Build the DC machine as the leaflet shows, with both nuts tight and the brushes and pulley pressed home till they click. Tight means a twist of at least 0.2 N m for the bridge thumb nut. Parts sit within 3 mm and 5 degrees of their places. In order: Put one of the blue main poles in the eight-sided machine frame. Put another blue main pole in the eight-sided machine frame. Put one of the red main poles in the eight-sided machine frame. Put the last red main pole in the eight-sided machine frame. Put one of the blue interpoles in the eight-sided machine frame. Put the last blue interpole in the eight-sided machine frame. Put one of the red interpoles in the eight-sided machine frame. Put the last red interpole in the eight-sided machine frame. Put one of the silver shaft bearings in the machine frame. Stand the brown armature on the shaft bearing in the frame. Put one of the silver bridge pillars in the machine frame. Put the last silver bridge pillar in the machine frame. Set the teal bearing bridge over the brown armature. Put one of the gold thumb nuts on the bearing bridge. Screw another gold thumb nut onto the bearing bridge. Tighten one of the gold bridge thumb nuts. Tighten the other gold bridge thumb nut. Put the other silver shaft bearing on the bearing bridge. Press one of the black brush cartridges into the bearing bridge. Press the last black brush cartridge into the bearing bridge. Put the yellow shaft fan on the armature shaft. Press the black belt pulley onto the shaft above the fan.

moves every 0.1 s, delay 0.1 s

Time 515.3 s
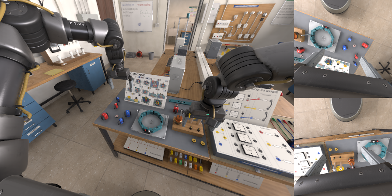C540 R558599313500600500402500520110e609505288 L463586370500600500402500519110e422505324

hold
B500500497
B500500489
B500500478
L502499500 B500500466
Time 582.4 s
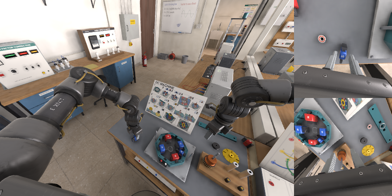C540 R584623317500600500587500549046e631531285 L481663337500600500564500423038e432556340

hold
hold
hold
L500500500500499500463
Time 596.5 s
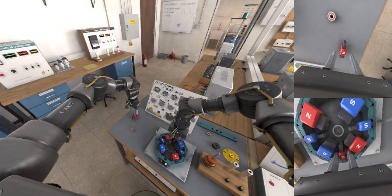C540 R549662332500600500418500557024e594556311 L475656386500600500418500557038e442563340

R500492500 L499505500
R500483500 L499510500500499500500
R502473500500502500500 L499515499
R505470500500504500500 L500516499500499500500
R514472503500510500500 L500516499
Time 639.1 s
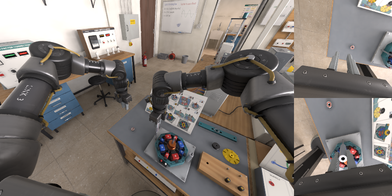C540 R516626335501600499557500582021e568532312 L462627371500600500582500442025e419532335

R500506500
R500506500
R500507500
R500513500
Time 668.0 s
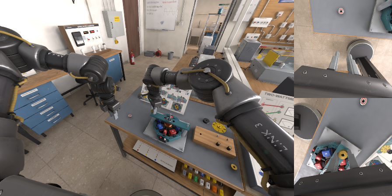C540 R512626362500600500467500594027e547538312 L454613339500600500582500442025e399520324

R499507499500500500500
R499504499
R499502499
hold
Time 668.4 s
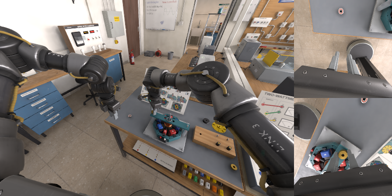C540 R512629362500600500467500594026e547540312 L454613339500600500582500442025e399520324

hold
R499501499500500500510
hold
hold
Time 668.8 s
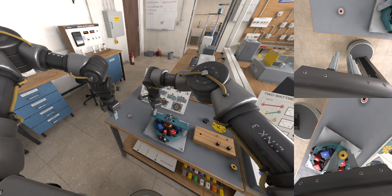C540 R512629362500600500467500594035e546540312 L454613339500600500582500442025e399520324

hold
hold
hold
hold
R500492500
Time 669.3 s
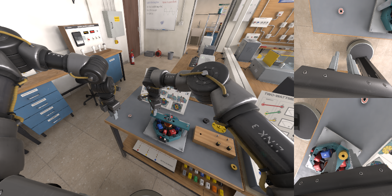C540 R512629362500600500467500594036e547540312 L454613339500600500582500442025e399520324

R500483499
R504472497
R509468493e516479498
R520471486500501500500
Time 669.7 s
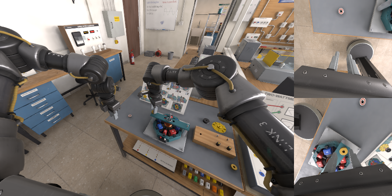C540 R513621361500600501467499594036e548536311 L454613339500600500582500442025e399520324

R531478479499502500508
R540483474499503500500
R544486471500503500500
R545490469500503500500e558481489
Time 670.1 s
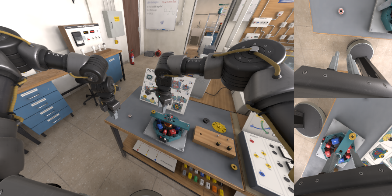C540 R525612352500600501470499595044e565526311 L454612339500600500582500442025e399520324

R545494468499504500500e553481485
R545503468499505500500e550489485
R545510469499505500500
R544516470499505500500
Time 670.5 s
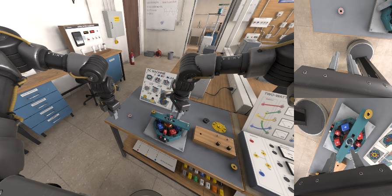C540 R544611340500600501475499597044e588520306 L454612339500600500582500442025e399520324

R544518471499505500500
R543520470499505500500
R542520470499505500500
R542520471499505500500
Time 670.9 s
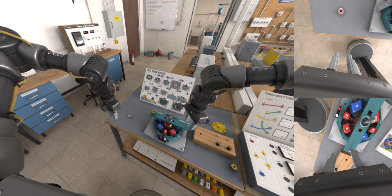C540 R561618327500600501482499598044e607523299 L454612339500600500582500442025e399520324

R542520471499505500500
R542521471500505500500
R542521471500505500500
R542520472500505500500
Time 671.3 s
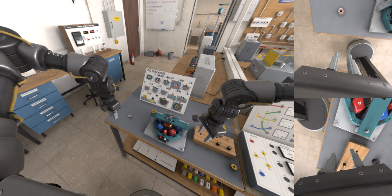C540 R579627316500600501489499599044e625530290 L454612339500600500582500442025e399520324

R542521471499505499500
R541520471500504499500
R542521471500504500500
R542520472500504500500
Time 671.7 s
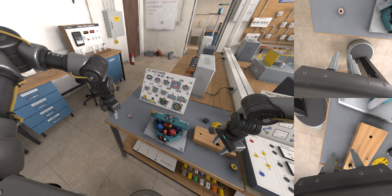C540 R596635304500600501496499600044e640537277 L454612339500600500582500442025e399520324

R542521471499503500500
R538521474500502500500
R534523477500502499500
R522521485500502499500
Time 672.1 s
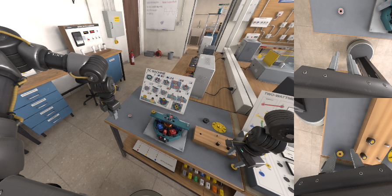C540 R612644293500600500500500600044e651545260 L454612339500600500582500442025e399520324

R511518492e506514489
R504510498e503509495
Re501505498
hold
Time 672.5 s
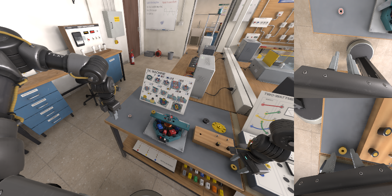C540 R617651290500600500501500600044e655551253 L454613339500600500582500442025e399520324

hold
hold
R500507500
R500513499
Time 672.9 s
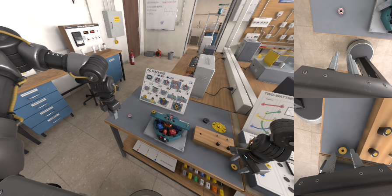C540 R617650290500600500501500600044e655551253 L454612339500600500582500442025e399520324

R500516499
R499514500
R500509500
R500503500
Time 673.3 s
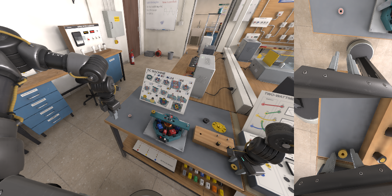C540 R617656290501600500501500600044e654554255 L454612339500600500582500442025e399520324

hold
R499500499500501501460
R500500499500501501460
R500500500500500500460
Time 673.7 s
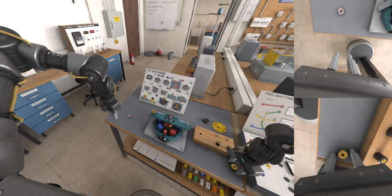C540 R617657289500600500502500600044e654555255 L454612339500600500582500442025e399520324

R500500500500500500463
R500500500500500500500
hold
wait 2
R500492500 L507500502500493500520
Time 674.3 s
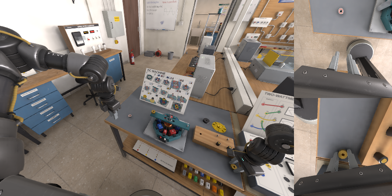C540 R617657290500600500502500600026e654555254 L454612339500600500582500442025e399520324

R498483501 L515501506500486500500
R493473506500499500500 L526502510500479500500
R487469511500497500500 L534504513500474500500
R477470520500496500500 L541504516500471500500
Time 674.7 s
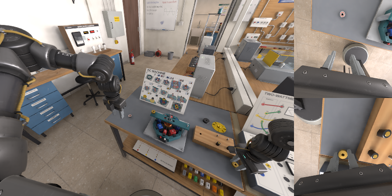C540 R615649291500600500501500600026e654552254 L461613342500600500592500461045e405520327

R468474527500495500500 L545504518500468500500
R464477531499495500500 L546504519500466500500e546506513
R462477533499494500500 L547505518501463500500e547507511
R461478532500493500500 L548504518501463500500e547510509
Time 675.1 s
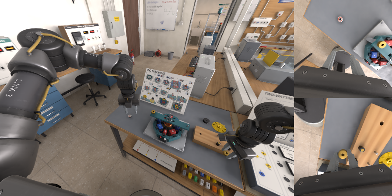C540 R603639302500600500494500600026e648545267 L480615349500600499600500507045e422523333

R462478531501492500500 L547504517501464500500e547511506
R463478531500492500500 L547504517501465499500e548510503
R462478532500492500500e464478533 L546504517501466500500e549504498
R462478532500493500500e461474530 L541506517501469500500e547507497
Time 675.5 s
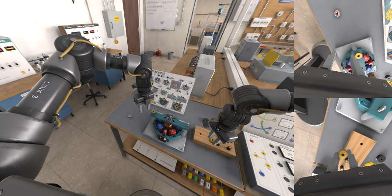C540 R587630315500600500483500599026e635538283 L499616357500600500583500555045e442527336

R462478532501493500500e461477527 L535509514501472500500e539512497
R462479532500493500500e463483524 L523512509500476499500
R464482530500494500500e463488522 L511513505500481499500
R469488526500495500500e468492518 L503509502501489500500
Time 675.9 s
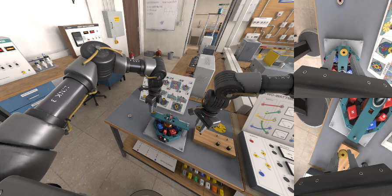C540 R572621328500600500473500596026e619529294 L511620362500600499557501582045e459532335

R475494520501495500500
R486504511
R494510505500498501500
R499509502500499501500
